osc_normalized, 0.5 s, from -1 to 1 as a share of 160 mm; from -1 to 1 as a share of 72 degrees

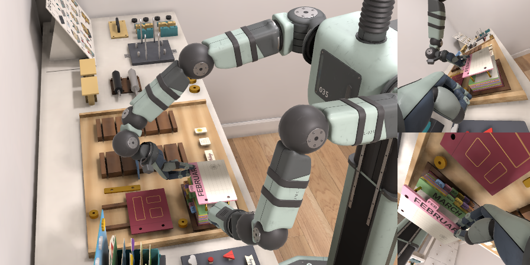R 411 -208 101, -94 34 -8, 0 -22 -98, 0, tips 12 33 105, 21 44 106, 5 46 105, -8 36 47. L 423 12 101, -21 -32 -92, -30 92 -25, 0, tips 18 -37 68, 14 -41 105, 5 -36 63, -8 -34 56. Base. Camera 905 812 1087, -36 -71 -60, -89 45 1

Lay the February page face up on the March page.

[-0.014, 0.005, -0.104, -0.039, 0.006, -0.012, 1.00, 0.000, 0.000, 0.000, 0.000, 0.000, 0.000, 0.000, 0.000, 0.000, 0.000, 0.000, 0.000, 0.000, 0.000, 0.000, 0.000, 0.000, 0.000, 1.00, 0.000, 0.000, 0.000, 0.000, 0.000, 0.000, 0.000, 0.000, 0.000, 0.000, 0.000, 0.000, 0.000, 0.000, 0.000]
